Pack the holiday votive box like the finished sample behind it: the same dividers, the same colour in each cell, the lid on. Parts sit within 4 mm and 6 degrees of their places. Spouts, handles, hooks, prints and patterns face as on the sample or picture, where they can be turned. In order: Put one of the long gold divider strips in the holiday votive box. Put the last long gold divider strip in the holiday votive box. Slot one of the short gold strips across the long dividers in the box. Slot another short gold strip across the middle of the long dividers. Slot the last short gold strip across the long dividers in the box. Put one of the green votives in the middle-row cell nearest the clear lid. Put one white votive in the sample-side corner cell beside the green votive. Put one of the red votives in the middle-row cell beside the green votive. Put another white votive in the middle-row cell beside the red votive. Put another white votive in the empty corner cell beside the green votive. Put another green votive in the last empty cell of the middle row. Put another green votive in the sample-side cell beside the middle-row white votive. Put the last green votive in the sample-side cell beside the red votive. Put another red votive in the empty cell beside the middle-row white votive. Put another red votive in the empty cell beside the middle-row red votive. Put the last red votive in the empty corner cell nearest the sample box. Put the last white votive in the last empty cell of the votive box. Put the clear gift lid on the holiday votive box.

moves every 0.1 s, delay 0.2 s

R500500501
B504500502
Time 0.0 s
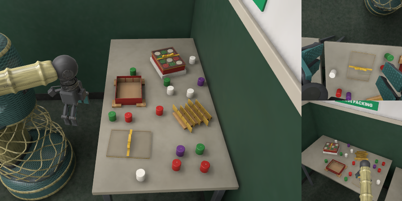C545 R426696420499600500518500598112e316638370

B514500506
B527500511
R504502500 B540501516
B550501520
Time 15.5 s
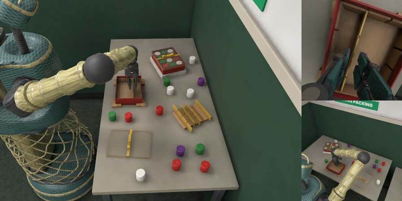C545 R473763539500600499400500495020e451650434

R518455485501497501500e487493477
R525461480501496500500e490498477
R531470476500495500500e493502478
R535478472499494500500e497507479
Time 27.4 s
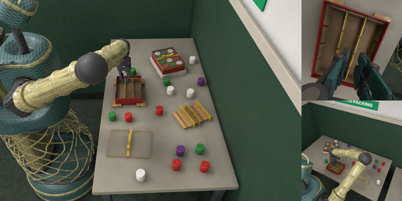C545 R463748538501600500400501494020e446645428

R543471483500496501500e498505486
R548482482499495500500e503510489
R551490480499495499500e506514491
R553497480500495499500e508516493
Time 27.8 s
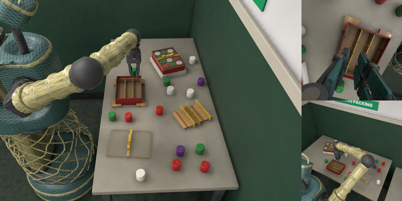C545 R479733532499600501401500489020e443645421

R553501479500495500500e510517496
R553503479499494500500e511517498
R553504480499494499500e512517500
R552504480500495499500e512517502
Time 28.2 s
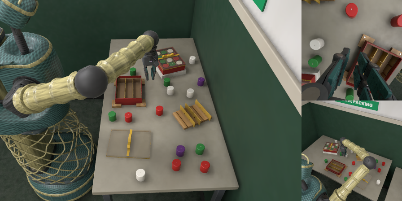C545 R502731523499600501402499481020e446651417

R553503479500495499500e511516504
R553504479499495499500e512517507
R553504480499495499500e513518510
R553504481500494499500e514518512
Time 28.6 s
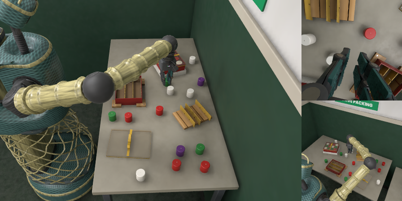C545 R525733514499600501404499473020e452659418

R553503480500494499500e514518514
R553503479499495498500e515519517
R552506480499495499500
R553509480499495499500
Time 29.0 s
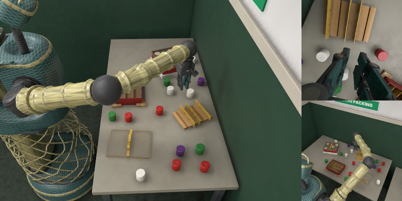C545 R547734505499600501406499465020e458667423

R550516481499495499500
R547524483500495498500e517531527
R539533486500496498500e515534522
R527541490e512530516
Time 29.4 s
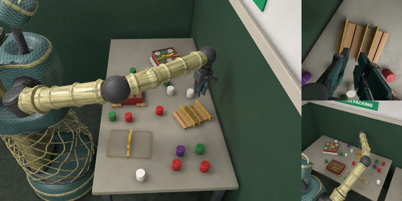C545 R569739497499600501409499458020e465676434

R515539495499499499500e508524509
R506530499e504516502
R502517501e501508499
R500507500
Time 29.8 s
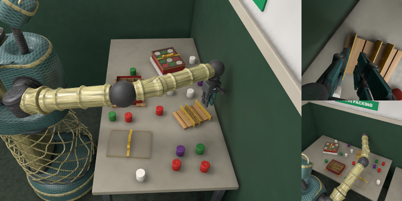C545 R579753493499600501410499456020e470690442

hold
hold
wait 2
R500510501
R501520500
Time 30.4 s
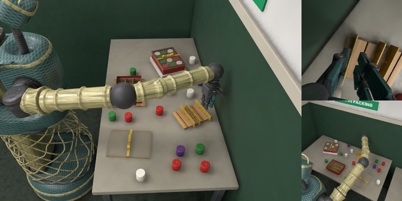C545 R580758493500600500410500456020e470692441

R501526500
R500524500
R499520500
R500515500
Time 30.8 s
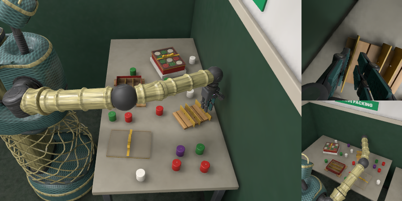C545 R580765493500600500410500456020e471695442

R500508500
hold
hold
R500499500500500500480
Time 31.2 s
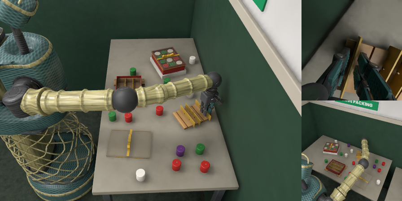C545 R580772493500600500410500456020e472698441

hold
hold
hold
R500498501
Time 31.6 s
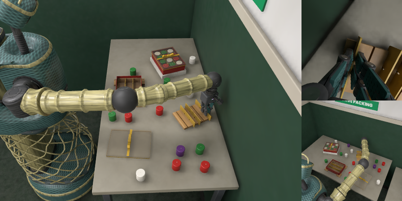C545 R580772493500600500410500456009e472698441

R500490501e499498499
R498480501e498493497
R489471505500497500500e495482491
R479468511500493500500e492475485
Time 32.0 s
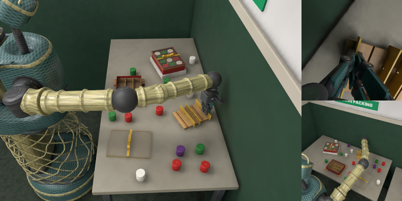C545 R580770493500600500410500456002e472697441

R468473518500490500500e490474480
R460482523500488500500e489476478
R455489525500486501500e489480478
R454493526500486501500e490484481
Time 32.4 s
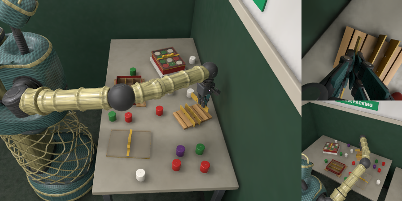C545 R572758497501600500415501448002e468688435

R454496526500486501500e492487485
R454498526500486501500e492488488
R454499526500486502500e493490490
R453498526500485501500e495491493
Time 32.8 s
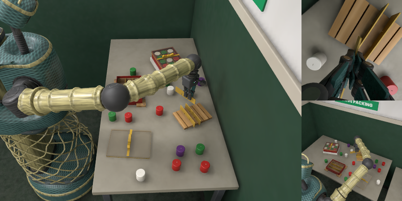C545 R555754507501600500425501433002e464680426

R453498526500485501500e495491494
R453499526500486501500e496492497
R454498527500486501500e496492499
R454498527501485501500e497493501
